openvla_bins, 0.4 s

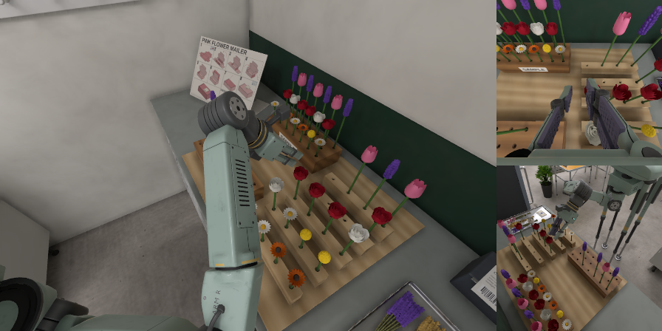R 108 -30 577, 62 23 75, 49 64 -60, 24. Base. Camera 645, -2 -68 -74

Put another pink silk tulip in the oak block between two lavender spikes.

203 149 130 129 130 128 51 128 128 128
